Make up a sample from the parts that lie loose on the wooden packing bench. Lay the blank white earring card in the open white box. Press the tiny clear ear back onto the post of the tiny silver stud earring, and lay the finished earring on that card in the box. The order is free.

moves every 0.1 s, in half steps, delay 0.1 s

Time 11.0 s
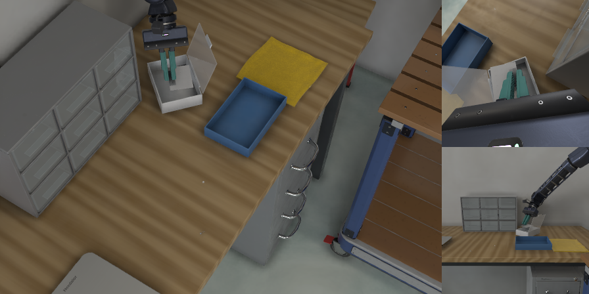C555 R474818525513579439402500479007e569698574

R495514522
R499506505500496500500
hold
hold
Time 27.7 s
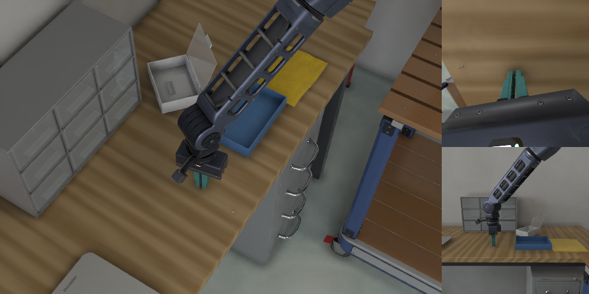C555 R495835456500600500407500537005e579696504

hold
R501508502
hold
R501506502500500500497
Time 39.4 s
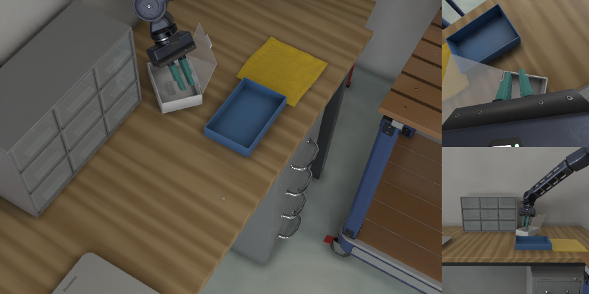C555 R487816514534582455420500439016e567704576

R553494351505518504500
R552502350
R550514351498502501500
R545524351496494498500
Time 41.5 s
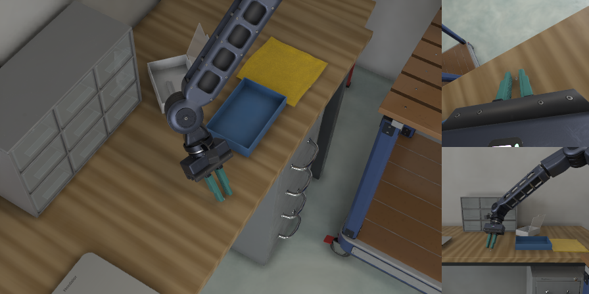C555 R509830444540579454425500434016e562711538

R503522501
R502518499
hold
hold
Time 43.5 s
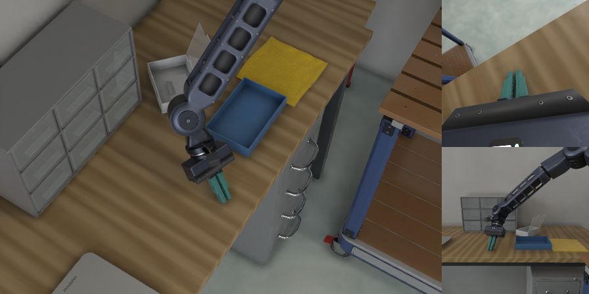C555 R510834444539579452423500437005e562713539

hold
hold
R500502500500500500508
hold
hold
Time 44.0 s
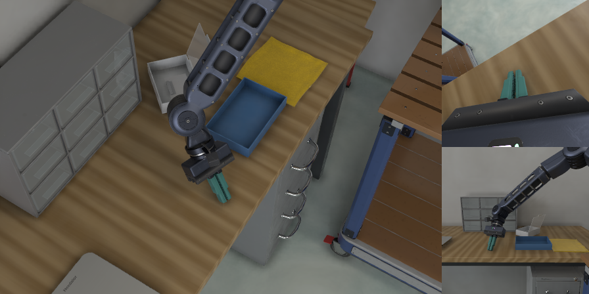C555 R509834444539579452423500437004e562713539

hold
hold
hold
R500484500501502502500
R497466507
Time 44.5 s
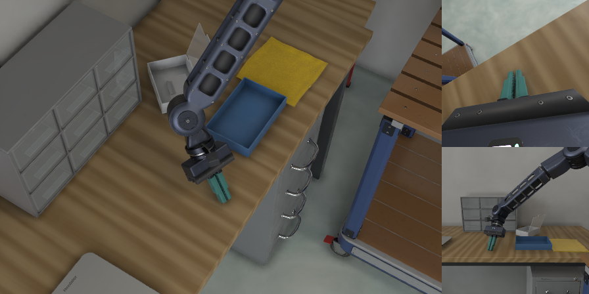C555 R510834444539579452423500437004e562713539

R491450524504506502500
R482448548508512505500
R470452579511520507500
R463454602512526509500
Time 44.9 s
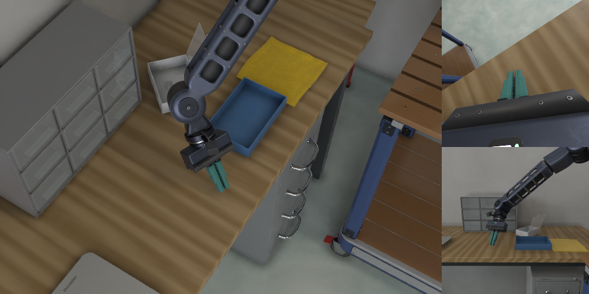C555 R508826449535581453420500441004e564706541

R455460616515526510500
R456462620515526510500
R459468621513520506500e527448537
R458474624509514504500
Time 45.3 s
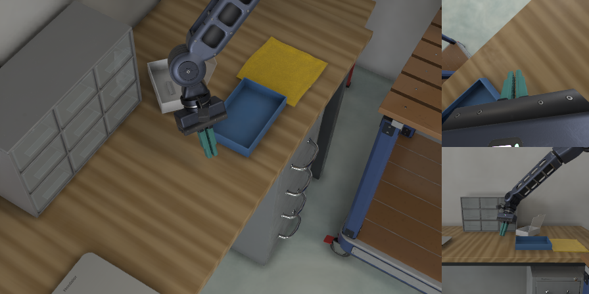C555 R500819469523586455411500454004e570694550

R460484623505504501500
R461492624501496502500
R462498623496488498500
R462502623492482495500
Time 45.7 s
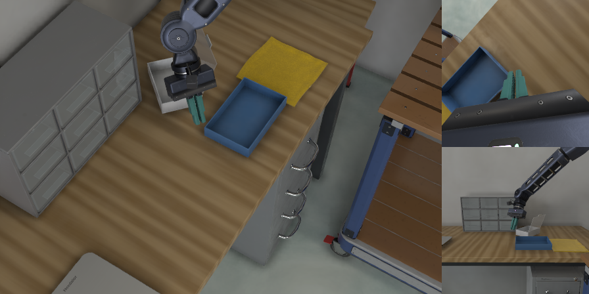C555 R493816491521588457410500456004e572690559

R463508621491474494500
R464512622489470493500
R466518621488468491500e471578557
R468520617487468489500e470584551
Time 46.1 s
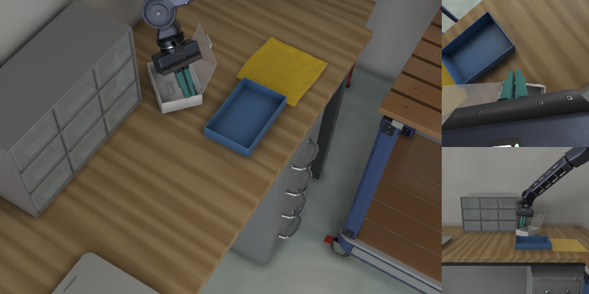C555 R486817513531584456418500443004e569698571

R475516597488472491500e472578535
R480512575490478492500
R488506542495486496500
hold
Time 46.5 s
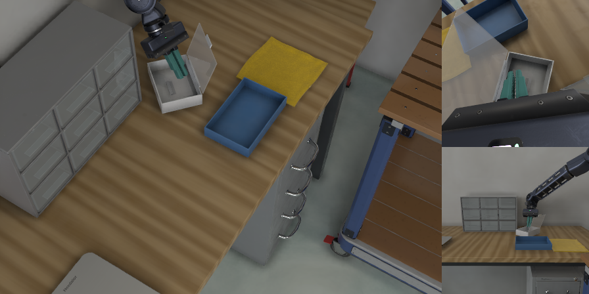C555 R482820530542579456428500430004e564712579

R499500503500498500500
hold
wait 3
R499520498
R498540497
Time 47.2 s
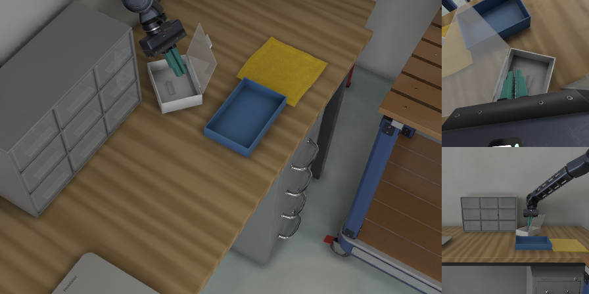C555 R481820531543579457429500429004e563714580

R498558497
R499558498
R499548498
R499532498
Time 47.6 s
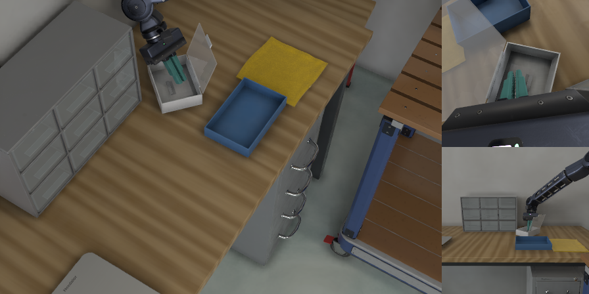C555 R481829530544579457429500429004e561720579

R499514498
R500506500
hold
hold
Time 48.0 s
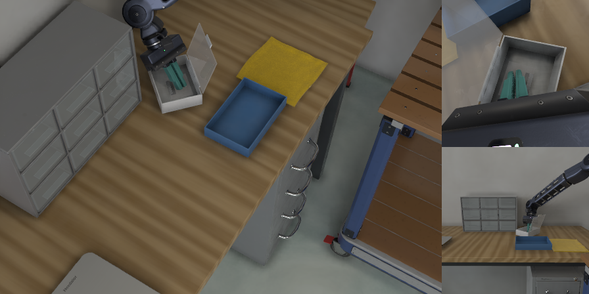C555 R481833530543579457429500429004e560722579

R500500500500500500514
R500500500500500500509
hold
hold
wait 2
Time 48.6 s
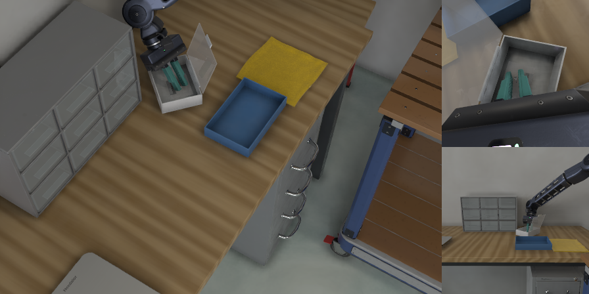C555 R481833530543579457429500429013e560722579

R500486500
R500462500
R500430500
R498408501
R492390502504500502540
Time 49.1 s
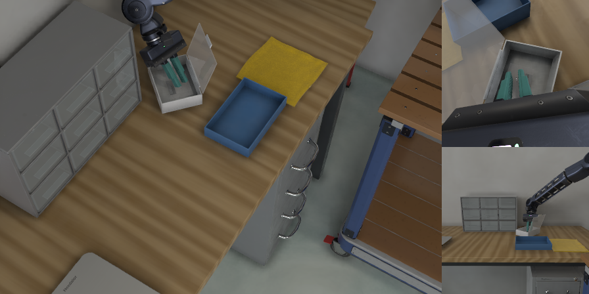C555 R481828530543579457429500429013e562719580

R484380508509500506540
R478384511512500512540
R477404512512500512540
R484436508507500508540
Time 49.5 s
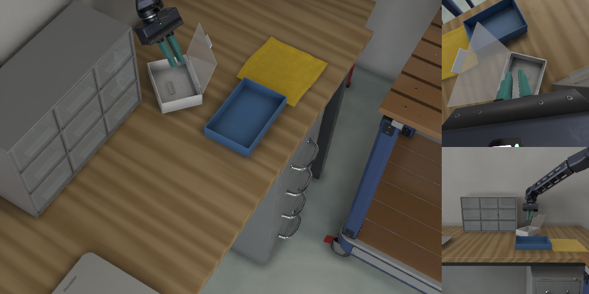C555 R478807531540582460429500429015e566707578

R490468503504500502533
hold
hold
hold
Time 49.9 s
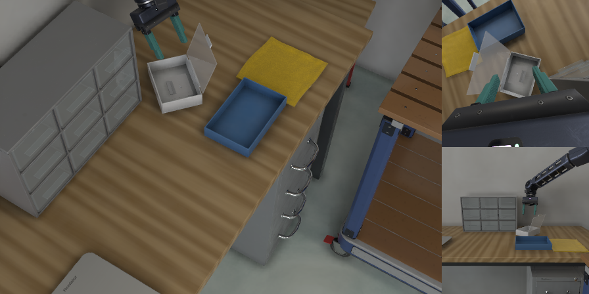C555 R476799532538585463429500429070e568702577

hold
hold
hold
hold
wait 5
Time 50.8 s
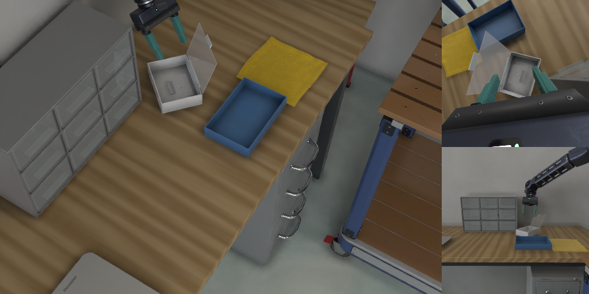C555 R476799532538585463429500429070e568702577

hold
hold
hold
hold
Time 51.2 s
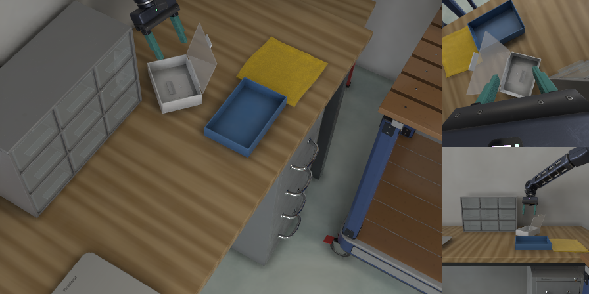C555 R476799532538585463429500429070e568702577

done
